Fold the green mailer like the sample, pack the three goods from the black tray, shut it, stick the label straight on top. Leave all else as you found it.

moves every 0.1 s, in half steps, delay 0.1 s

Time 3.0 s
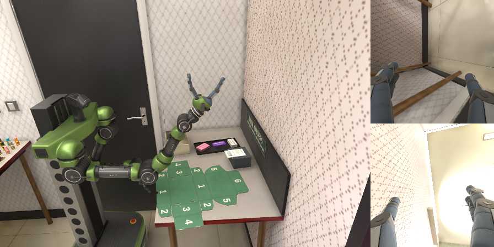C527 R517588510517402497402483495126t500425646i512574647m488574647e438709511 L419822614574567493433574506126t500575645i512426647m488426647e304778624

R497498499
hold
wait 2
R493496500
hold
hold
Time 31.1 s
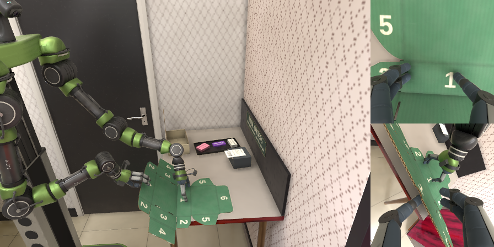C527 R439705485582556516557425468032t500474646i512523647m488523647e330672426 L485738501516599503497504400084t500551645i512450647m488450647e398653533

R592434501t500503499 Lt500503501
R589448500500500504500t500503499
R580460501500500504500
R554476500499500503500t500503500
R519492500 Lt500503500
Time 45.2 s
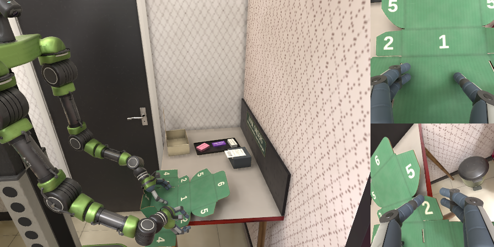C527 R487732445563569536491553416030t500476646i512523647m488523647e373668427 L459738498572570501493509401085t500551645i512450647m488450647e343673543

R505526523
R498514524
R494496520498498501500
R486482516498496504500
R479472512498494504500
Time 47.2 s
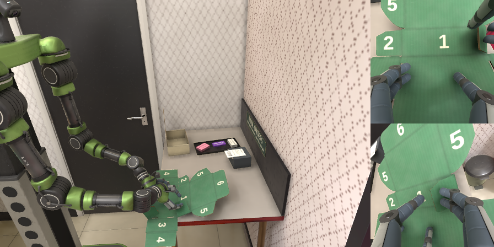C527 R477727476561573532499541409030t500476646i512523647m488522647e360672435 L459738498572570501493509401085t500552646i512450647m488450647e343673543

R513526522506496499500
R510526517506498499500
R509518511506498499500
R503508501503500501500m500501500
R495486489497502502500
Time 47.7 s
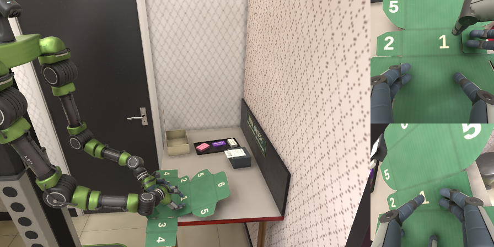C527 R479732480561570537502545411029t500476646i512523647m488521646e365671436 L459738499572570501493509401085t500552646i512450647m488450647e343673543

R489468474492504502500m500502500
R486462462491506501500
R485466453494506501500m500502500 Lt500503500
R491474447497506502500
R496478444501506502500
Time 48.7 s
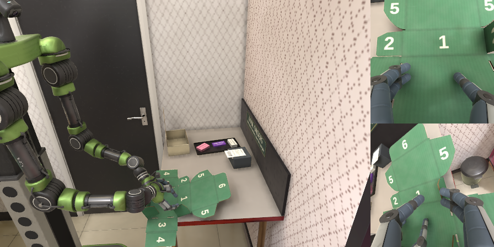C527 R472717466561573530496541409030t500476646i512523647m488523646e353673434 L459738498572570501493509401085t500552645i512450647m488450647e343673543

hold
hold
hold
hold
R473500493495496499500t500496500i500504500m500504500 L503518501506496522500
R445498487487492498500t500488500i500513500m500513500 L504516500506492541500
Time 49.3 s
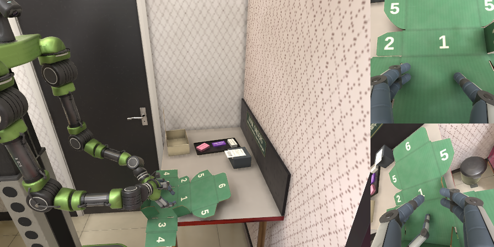C527 R470714465561573530496541409030t500476646i512523647m488523646e350673434 L459738498572570501493509401085t500552645i512450647m488450647e343673543

R424496487479488496500t500480500i500521500m500520500 L505514501504490553500
R421494494476488496500t500477500i500524500m500524500 L504512502505488558500
R422494510471488494500 L504512502503488559500
R426494529466488495500m500510500 L501512502503488559500
R440498548463488497500 L501512502503488559500
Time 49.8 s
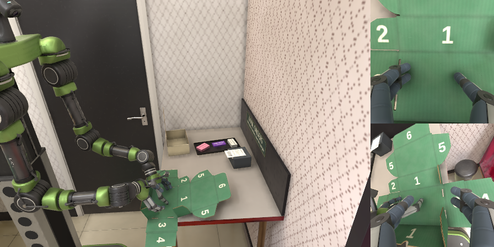C527 R456713464561576524504527404078t500452646i512547647m488547647e336673434 L460738498542590503496505400085t500552645i512450647m488450647e357672539

R457508564461490498500 L501510502503488559500
R480524568465492496500t500499500 L501510502503488559500
R498538567469494495500 L501508502503488555500t500501501
R514552554476496496500 L498506501504492537500
R523560545484498496500 Lt500500501
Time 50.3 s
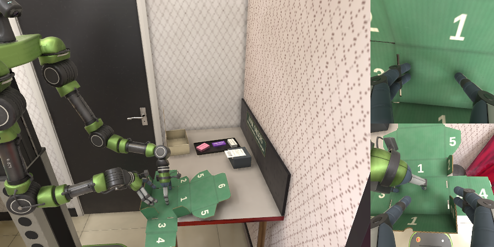C527 R447717476562578506511499401085t500449646i512550647m488550647e332672431 L461739498500600503503503400087t500554645i512450647m488450647e379665535

R525564529489500497500 Lt500499501
R524562520
R522554510496502498500
R518548506 Lt500498500
R511538503
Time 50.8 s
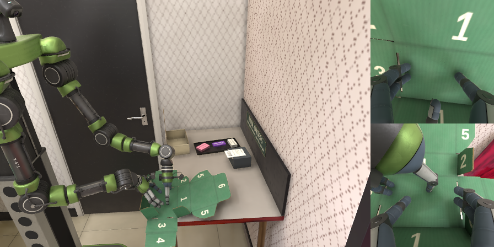C527 R453730483564577499511490401085t500449646i512550647m488550647e341673433 L461738498492600503505504400087t500554646i512450647m488450647e383663534

R505532501 Lt500497500
R500526500
R498526501 Lt500497500
R497526499
R498526501 Lt500497500
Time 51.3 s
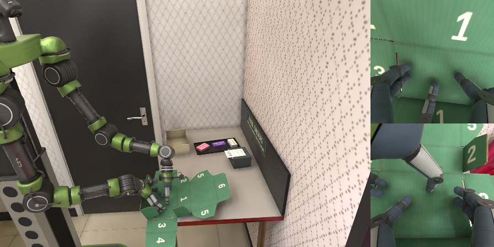C527 R455738483564577499511489401085t500449646i512550647m488550647e343673434 L461739498492600503505504400086t500553645i512450647m488450647e382663534

R497524499 Lt500496500
hold
Rt500498500
Rt500497500
Lt500497501
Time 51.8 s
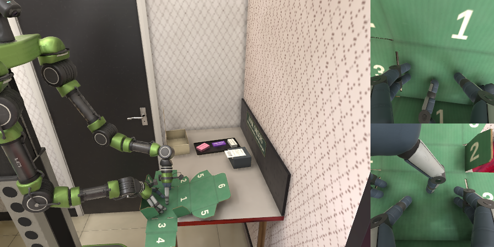C527 R455739484565576501511492401083t500450645i512550647m488550647e344673434 L460739498492600504505504400085t500552645i512450647m488450647e383663534

Rt500496501 L499502505t500493501i500504500m500504500
L497474511t500486501i500512500m500512500
L497440523503504501500t500487500m500512500
Rt500495501 L493418554502522492500t500489500i500512500m500512500
L482416581502544480500t500497500i500502500m500502500
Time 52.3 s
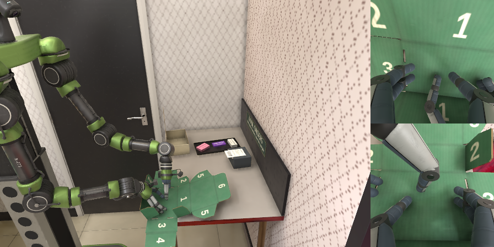C527 R455739483565576502511493401083t500450645i512550647m488550647e343673434 L460732500493600505503505400063t500540646i512459647m488460647e381664535

L447426590504556472500t500487498i500509499m500509499
Rt500494500 L417434583506556468500t500499500i500501500m500501500
L388450566509554469500t500488498i500510499m500510499
Rt500493500 L372464552512552469500t500502500i500501500m500501500
L364482543515552470500t500502500i500501500
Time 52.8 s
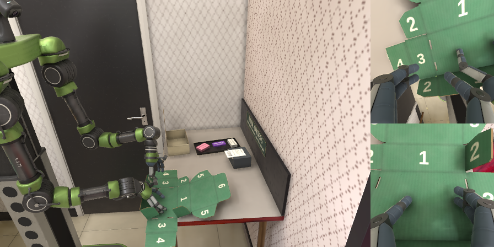C527 R455739483565576502511493401083t500450646i512550647m488550647e343673434 L445718517517598507466512407045t500530645i512468646m488468646e361671542

Rt500493500 L363500536516554469500t500505501
Rt500493500 L374528532520560471500
Rt500492500 L394554529522564475500
L428578527524564478500
L459592525523564484500
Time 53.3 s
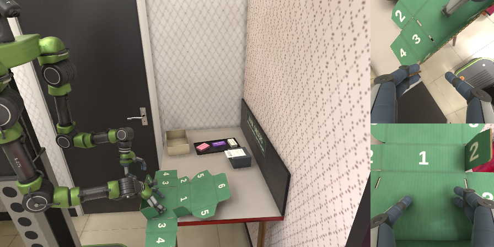C527 R455738483565576501511493401084t500450646i512550647m488550647e344673434 L418722525542590506434535433049t500534645i512467646m488467646e325672547

L487590522519554489500
Rt500492499 L506574517515542493500
L526538512510524497500
Rt500491499 L541504506504512500500
R497520499 L552484501498504501500
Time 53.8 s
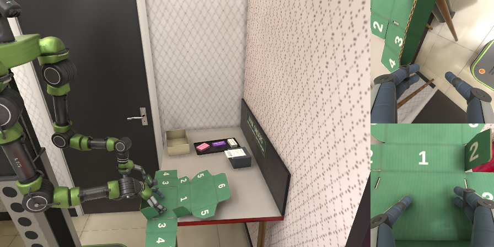C527 R455739483565576501511492401084t500449645i512550647m488550647e344673434 L418737529550586501420547463050t500534645i512467646m488467646e319670548

L556478499494500501500
L557480494490498503500
L555482487489500502500
Rt500491500 L551484476488500503500
L543486467488502503500
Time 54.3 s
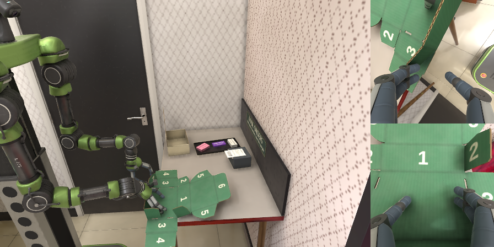C527 R455739483565576501511492401085t500449645i512550647m488550647e344673434 L429732527549587496419544461049t500534645i512468646m488467646e330673546

L533488459486504504500i500498500
L523490453488508503500
L513494448491516501500
L506496447496522500500i500498501
L500498462497518499500
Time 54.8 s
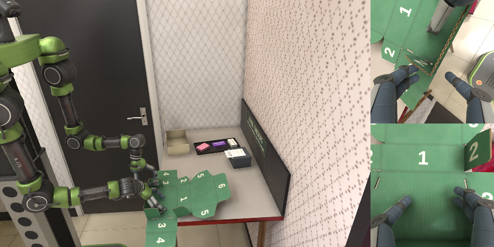C527 R455739483565576501511493401085t500449645i512550647m488550647e343673434 L435730517547587486416540463050t500534645i512467646m488467646e338673545

hold
Rt500490500 Li500501500
L501502502500502500500i500502500
hold
Li500502499
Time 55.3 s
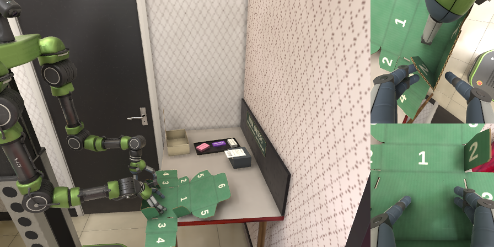C527 R455738483565576502511493401085t500449646i512550647m488550647e343673434 L435730513546587482414539468051t500534645i512465647m488467646e340673545

Li500503499
hold
Rt500491499
hold
Lt500496500i500501500m500503500
L501500497501502502500t500495500i500499500m500504500
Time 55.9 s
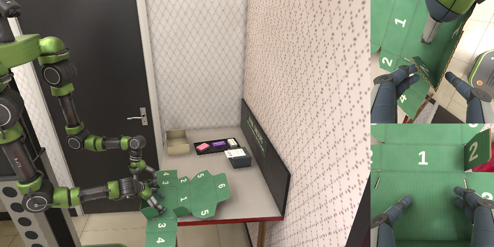C527 R455738483565576502511493401085t500449646i512550647m488550647e343673434 L435730513546587482414540468050t500534645i512467646m488467646e340673544

Rt500490499 L500500493501504502500t500495500
L501502490503506501500t500495500m500504500
L501502490504508502500t500495500m500504500
L501502490504508502500t500495500m500504500
L501500490504508502500t500495500m500504500
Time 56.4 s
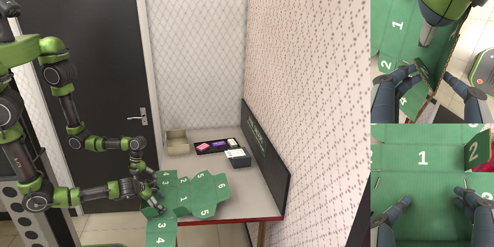C527 R455738483565576502511493401085t500448646i512550647m488550647e343673434 L435730511545588482412539472040t500526645i512466646m488473646e341673544

L501500490503508501500t500495500m500504500
L501500490503508501500t500495500m500504500
L501502490504508502500t500501500m500504500
L501502490504508502500t500501500m500504501
Rt500490498 L501500490m500504501
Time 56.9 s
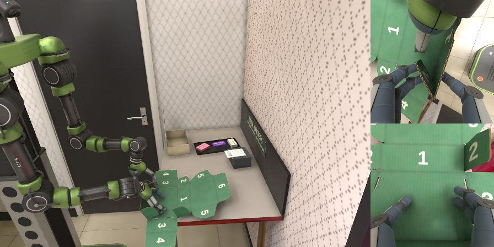C527 R455738483565576501511493401085t500448646i512550647m488550647e343673434 L435730509543589482410539479033t500522646i512466646m488479646e343673544

L502500492503506501500m500504500
L501500495t500495499i500503500m500503499
Rt500491499 Lt500488496i500509499m500508497
Lt500486495i500510498m500509496
hold
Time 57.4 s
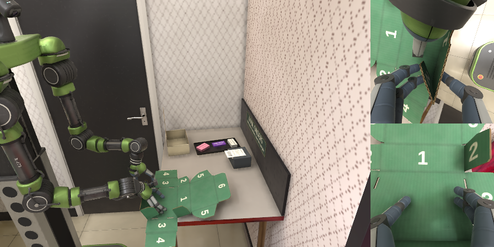C527 R455739483565576501511492401086t500448645i512550647m488550647e343673434 L435730507542589482409539483025t500518644i512470646m488483646e345673543

Rt500492500 Lt500491497i500507499m500509497
hold
Lt500494499i500504500m500507499
Rt500493501 Li500503500m500506499
Lt500494499i500503500m500507499
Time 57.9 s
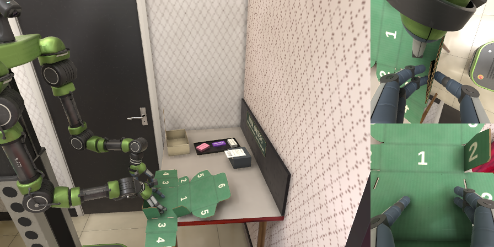C527 R455739483565576501511492401087t500447645i512550647m488550647e344673434 L435730507542589482409539483010t500511643i512479645m488489644e345673543

Rt500494501 Lt500493498i500503500m500508498
Rt500494500 Lt500492497i500504499m500509497
Lt500489495i500505498m500512495
Lt500487494i500506498m500514494
Rt500494500 L501502502t500485493i500507498m500516493
Rt500495500 L502504503t500483491i500507498m500518491
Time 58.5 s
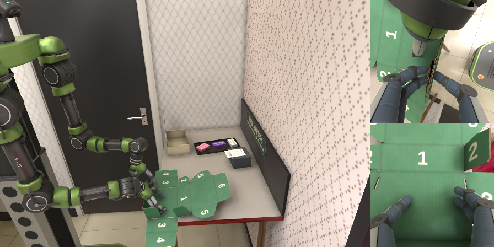C527 R455738483565576502511493401086t500447646i512550647m488550647e343673434 L435730507542589482409539483005t500509643i512485643m488489645e345673543

Lt500481490i500508497m500521490
hold
Rt500495499 Lt500480489i500509496m500523489
Rt500496499 Lt500480490i500510496
hold
Rt500502500i500498500m500497500 Lt500490495i500505498m500512495
Rt500507501i500495500m500494500 L502500503t500500499i500501500m500501500
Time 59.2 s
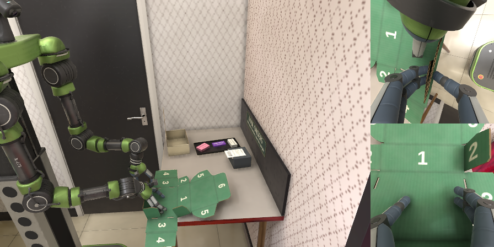C527 R455739483565576501511492401087t500447645i512550647m488551647e344673434 L435730507542589482409539483003t500508643i512487643m488489645e345673543

Rm500495500 L500498504t500502500i500499500m500499500
Rt500505501i500498500m500497500 L500496504t500502500i500497500m500497500
Rt500503501i500501500m500499500 L498488504500498496500t500503500i500496500m500496500
Ri500502500 L494476501500498493500t500508501i500492501m500491500
Rt500501501i500502500m500500501 L490466499500498488500t500511501i500489502
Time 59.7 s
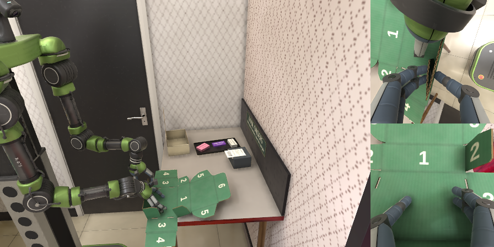C527 R455739484565576501511492401081t500450645i512547647m488548646e344673434 L435729508543589482410540482012t500513643i512483643m488485646e344673543

Ri500502500 L490462499500498488500t500512502i500488503m500493501
Rm500501500 L490460499500498488500t500510502
Rt500500501 L490460499500498488500t500504501i500498501
Ri500501500 L492462502491488494500t500499500i500504500
L495466508478470502500i500504500
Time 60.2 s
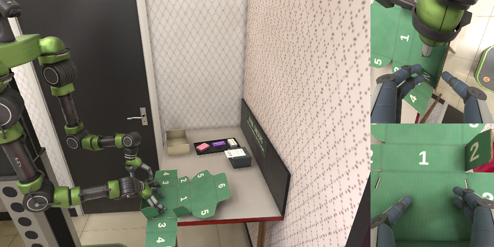C527 R455739484565576501511492401083t500449645i512549647m488549647e344673434 L432720508551584483414548480035t500527646i512472646m488478647e338673545

Rm500501500 L504472514464454510500i500504500
L511478522457448514500t500497499i500501500m500502499
L525484529454444514500t500492498i500504499m500506498
L539490537455442511500t500500501i500502500m500499500
L552496543456442508500t500502501
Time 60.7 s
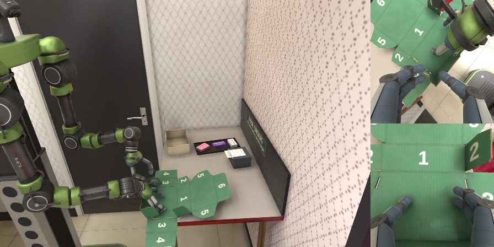C527 R455739484565576501511493401083t500449645i512549647m488549647e344673434 L435714512552583478426530440025t500521644i512477646m488480646e334673545

L561502547458442507500i500500501
L572508550456442505500
L581516552456442505500
L589522554455442504500
L596528554455442504500
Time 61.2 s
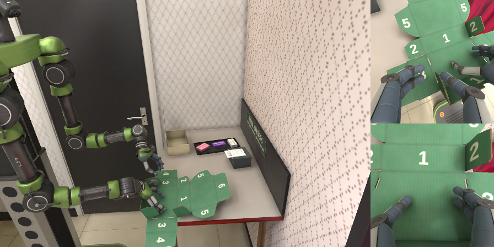C527 R455739484565576501511493401083t500449645i512549647m488549647e344673434 L450716522558578475460500408030t500524646i512477647m488477647e338673544

L602534553455444504500
L606542548454446505500
L608548542452448506500
L606552536452450506500
L595550526458458507500
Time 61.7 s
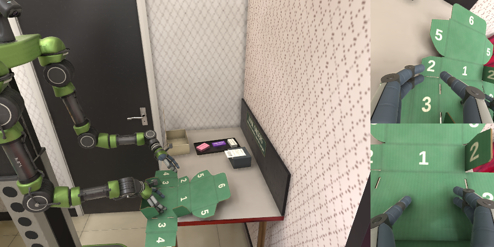C527 R455739484565576502511493401083t500449645i512549647m488549647e344673434 L473724533565571474501464407030t500524646i512477647m488477647e353672547

L578544516465468507500
L551540504475480506500
L526538493
L508532483496502500500
L501520478500510500500
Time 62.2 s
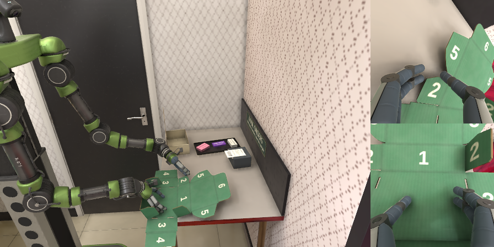C527 R455739484565576502511493401083t500449645i512549647m488549647e343673434 L487734535567568471520446419030t500524646i512477647m488477647e369669550

L496504479500512500500
L490490483501510502500
L483478484502508503500
L479470485503508505500
L478466479504506502500m500501500
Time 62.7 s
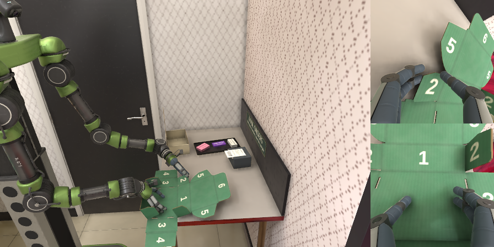C527 R455739484565576502511493401083t500449645i512549647m488549647e344673434 L485733531564569467515446417030t500524646i512477647m488476647e370668550

L478466471504506500500
L475470463506504499500
L477472458509504499500
L476478453511504498500m500503499
L480482451513506499500
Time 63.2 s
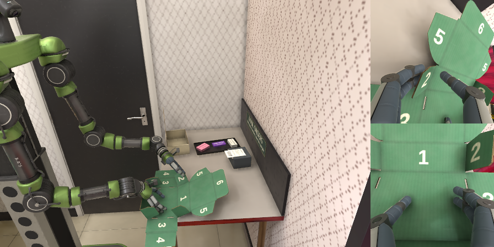C527 R455739484565576502511493401083t500449645i512549647m488549647e344673434 L480726524563571468512451414031t500524646i512477647m488475647e362671547

L483488449513506499500m500504499
L486494446512506497500
L490500445510504497500
L493506446506504499500
L499512449503506498500m500503499
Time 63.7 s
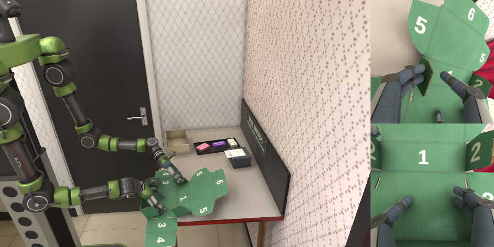C527 R455739484565576502511493401083t500449645i512549647m488549647e344673434 L476725513563573472507459409030t500524646i512477647m488477647e356672545

L505520455499506498500
L509524462496506498500
L512526469495504499500
L512526477495504499500
L511528479493502500500m500501500
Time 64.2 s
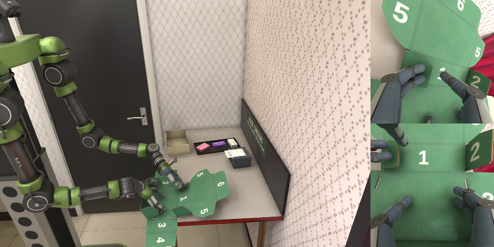C527 R455739484565576502511493401083t500449645i512549647m488549647e344673434 L478729504563572469503458409029t500524646i512477647m488479646e360671543

L508522486495502499500
Lm500500501
L498496504500500500500m500499501
L492476517505498501500m500498501
L486464532508496502500
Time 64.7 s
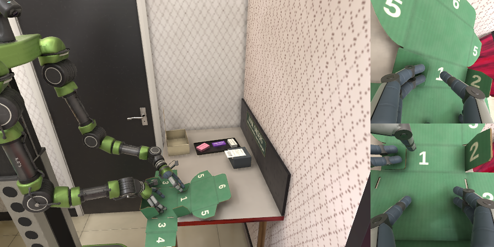C527 R455739484565576502511493401083t500449645i512549647m488549647e344673434 L478731502562571467502456410029t500524646i512477647m488479646e363671543

L485462542508494502500m500497501
L488470549504494502500
L494478555499494503500
L501486548502498511500m500499500
L510494532511504526500
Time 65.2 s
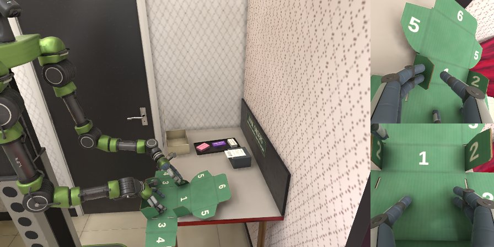C527 R455739484565576502511493401083t500449645i512549647m488549647e344673434 L476725512562573472507459409030t500524646i512477647m488477647e356672544

L517500516519510540500m500500499
L518502510524512547500
L517504508525512548500
L516504507525512548500
L518504506525514548500
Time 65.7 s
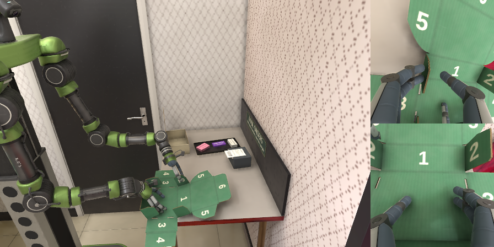C527 R455739484565576502511493401083t500449645i512549647m488549647e344673434 L478725516535591480509475404030t500524646i512477647m488477646e369669544

L518504506525514548500
L518504506525514548500
L516504507525514548500
L512502504519510540500
L507498503512506523500
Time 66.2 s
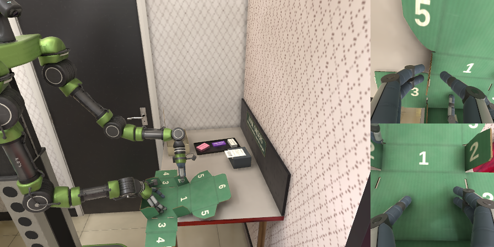C527 R455739484565576502511493401083t500449645i512549647m488549647e344673434 L481727518498600497504497400030t500524646i512477647m488477646e395656542

hold
hold
hold
hold
hold
hold
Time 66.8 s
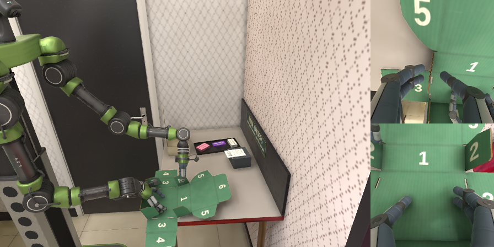C527 R455739484565576502511493401083t500449645i512549647m488549647e343673434 L481727518491600500502500400030t500524646i512477647m488477646e402650541

L499500498
hold
L499500498
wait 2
L497498499501500497500t500495500i500505500m500504500
L493496500500500496500
Lt500495500i500505500m500504500
Lt500495500i500505500m500504500
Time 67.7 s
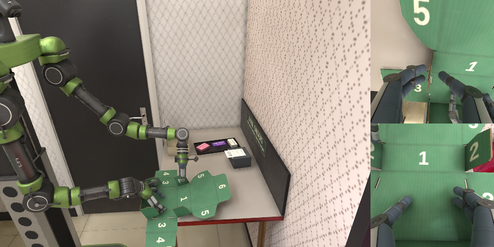C527 R455739484565576502511493401083t500449645i512549647m488549647e343673434 L481726518493600500502500400023t500520646i512481647m488480646e401652541

Lt500495500i500505500m500504500
Lt500495500i500505500m500504500
Lt500495500i500505500m500504500
Lt500495500i500505500m500504500
Lt500495500i500506500m500504500
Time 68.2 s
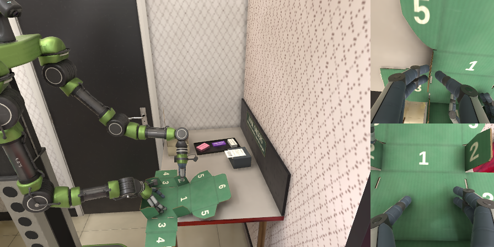C527 R455739484565576502511493401083t500449645i512549647m488549647e343673434 L481726518493600500503500400010t500513646i512487647m488485646e400652541

Lt500495500i500506500m500504500
Lt500495500i500506500m500504500
L497500499500500496500t500498500i500501500m500504501
L486498499502500480500t500500499m500504500
L471496499502500461500t500500499i500501499m500505500
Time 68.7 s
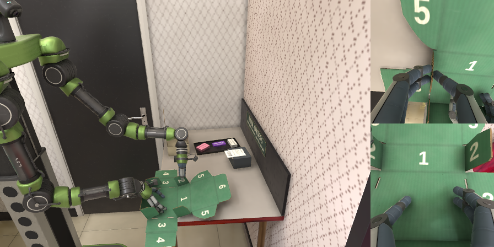C527 R455739484565576502511493401083t500449645i512549647m488549647e343673434 L481726518495600500503500400001t500509646i512491648m488490647e399653541

L457492498501500448500t500494497i500507497m500504498
L452494499501500443500t500484492i500514494m500510495
L451498500501500441500t500475486i500520490m500516491
L453502500501500441500t500474485i500522489m500519490
L452504499501500441500
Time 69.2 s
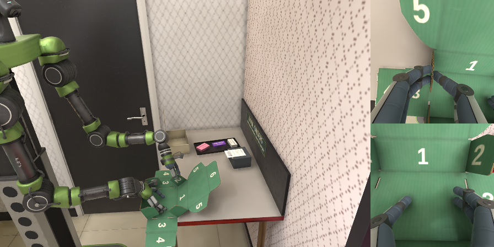C527 R455739484565576502511493401083t500449645i512549647m488549647e344673434 L473725517534594501503500400000t500507645i512492647m488492646e371668542

L454508498500500442500t500476486
L454512498500502442500
L457516498502502442500
L457520498502500442500
L460522499502500445500
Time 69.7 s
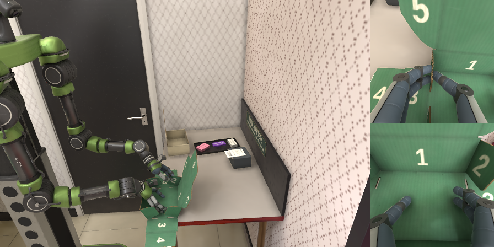C527 R455739484565576502511493401083t500449645i512549647m488550647e344673434 L465727517572570501502500400000t500506645i512492647m488492646e342673544

L468516501502500461500
hold
hold
L495502499
hold
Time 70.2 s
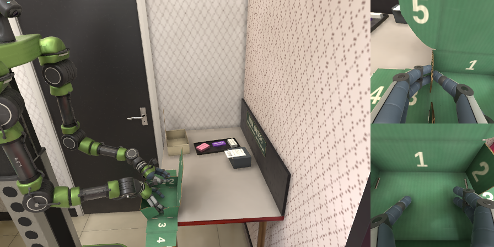C527 R455739484565576502512493401083t500449645i512549647m488550647e343673434 L461729517585553503503501400000t500506645i512492647m488492646e332673546

hold
L496500498498500501500
Rt500505500i500496500m500495500
R500512496t500514500i500488500m500487500 L496500498
R498504497t500525497i500480498m500479498
R498492497t500534495i500476497m500474497
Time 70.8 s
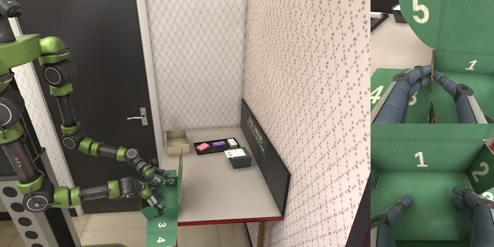C527 R455739484565576502512492401080t500450645i512545647m488548646e343673434 L461729517585553502503500400000t500506645i512492647m488492646e332673546

R496478500t500532492i500477495m500473495
R493460504t500525492i500478495m500475495
R488450507496498498500t500518494i500481495m500480495
R483446503479484489500t500490507i500505504m500506504
R482450497469472484500t500489508i500506505m500507505
